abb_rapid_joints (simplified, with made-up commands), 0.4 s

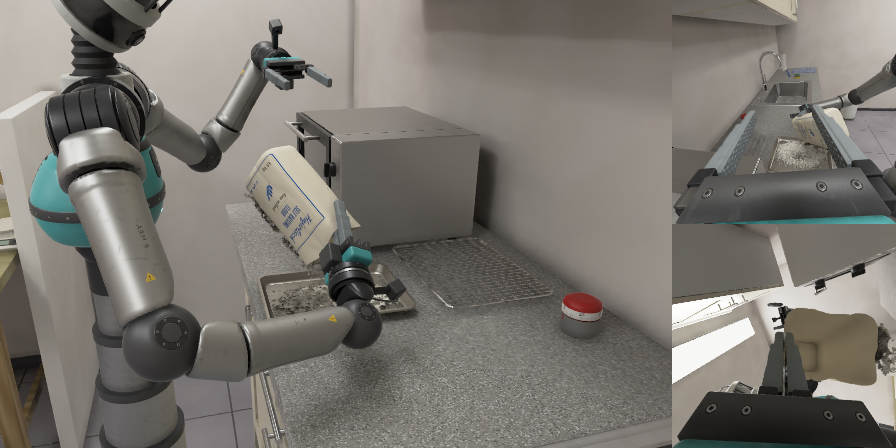R joints 10 41 -24 89 -17 71 10, 371 -100 194, 12 88 45, -41 46 -79, 2. L joints 36 40 11 111 -64 87 -31, 376 144 379, 20 -97 -17, -98 -20 -1, 80. Torso joints 330. Camera 131 -953 496, 25 90 -35, 96 -27 0
T_ROB_R: MoveAbsJ [10.3,41.0,-23.9,88.9,-17.0,71.3,9.9], v10, fine, tool0;
T_ROB_R: g_MoveTo 2.1;
T_ROB_L: MoveAbsJ [35.7,40.0,10.8,110.5,-63.9,87.2,-30.5], v10, fine, tool0;
T_ROB_L: g_MoveTo 80.0;
Set_torso [330.0];

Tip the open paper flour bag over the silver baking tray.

T_ROB_R: MoveAbsJ [5.4,37.8,-25.8,98.4,-15.7,63.6,10.3], v150, fine, tool0;
T_ROB_R: g_MoveTo 3.3;
T_ROB_L: MoveAbsJ [35.7,39.9,10.7,110.4,-64.0,87.1,-30.5], v10, fine, tool0;
